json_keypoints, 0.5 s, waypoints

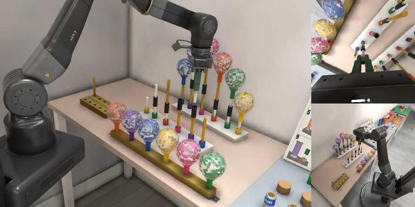R 466 -416 255, -1 0 -100, 94 34 0, 10. Base. Camera -518 -669 661, 83 35 -43, 41 -91 4
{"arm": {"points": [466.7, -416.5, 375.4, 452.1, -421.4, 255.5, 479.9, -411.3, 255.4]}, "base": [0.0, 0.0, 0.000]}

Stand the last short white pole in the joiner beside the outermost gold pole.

{"arm": {"points": [466.6, -417.8, 353.6, 457.3, -421.2, 233.6, 476.1, -414.4, 233.6]}, "base": [-0.1, 0.0, 0.000]}
